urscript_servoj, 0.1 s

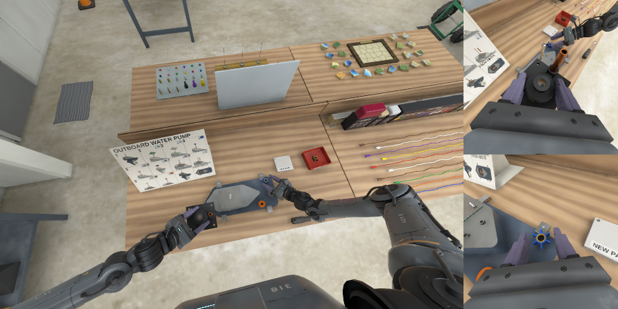R joints 32 47 -119 75 44 -3 -119, 369 -249 48, 68 47 -56, 61 -79 7, 51. L joints 17 71 -83 136 4 -22 -147, 249 106 272, 37 -67 -64, -88 -48 0, 59. Torso joints 659. Base. Head -12 69. Camera 215 -11 966, 35 -7 -93, -20 -98 0
servoj([0.5594, 0.8133, -2.0836, 1.3168, 0.7764, -0.0539, -2.0757]) # right
rq_move(116) # right
servoj([0.2959, 1.2397, -1.4558, 2.3662, 0.0675, -0.3859, -2.5671]) # left
rq_move(95) # left
set_torso([0.659])
set_base([0.000, 0.000, 0.0000])
set_head([-0.2020, 1.2000])

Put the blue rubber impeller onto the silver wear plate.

servoj([0.5298, 0.7675, -2.0717, 1.2335, 0.8093, -0.0196, -2.0741]) # right
rq_move(124) # right
servoj([0.2958, 1.2409, -1.4556, 2.3665, 0.0681, -0.3832, -2.5669]) # left
rq_move(122) # left
set_base([0.000, 0.000, -0.0003])
